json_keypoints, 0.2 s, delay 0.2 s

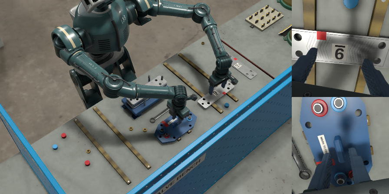R 543 47 893, 0 0 -100, 100 -1 0, 29. L 529 356 874, -1 0 -100, -12 -99 0, 76. Base. Camera 1197 -698 2364, -47 39 -80, 64 77 0
{"right": {"points": [542.0, 47.1, 1013.1, 518.0, 47.1, 893.0, 567.0, 46.6, 893.2]}, "left": {"points": [529.8, 355.3, 993.8, 522.9, 308.0, 873.7, 534.9, 403.0, 873.8]}, "base": [0.0, 0.0, 0.000]}

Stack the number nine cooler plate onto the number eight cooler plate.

{"right": {"points": [542.2, 47.0, 1013.6, 518.0, 47.0, 893.6, 567.0, 46.6, 893.7]}, "left": {"points": [530.8, 357.5, 981.0, 558.8, 318.5, 861.1, 503.3, 396.4, 861.0]}}
